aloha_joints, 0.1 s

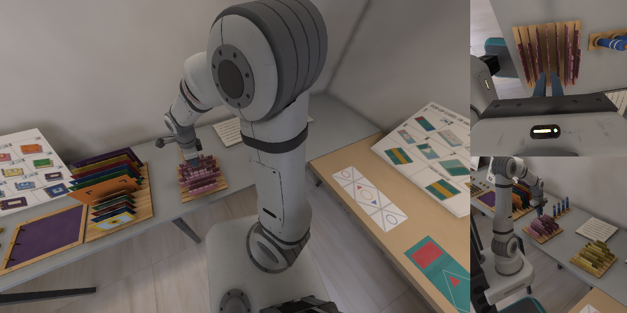R joints -34 13 123 0 43 114, 404 229 945, 1 0 -100, 99 16 1, 10. Torso joints 458. Camera -3 136 1482, 60 -12 -79, -19 -98 0
[-0.589, 0.231, 2.146, -0.001, 0.759, 1.996, 0.09, 0.458]

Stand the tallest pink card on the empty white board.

[-0.583, 0.241, 2.153, 0.000, 0.741, 1.988, 0.09, 0.458]
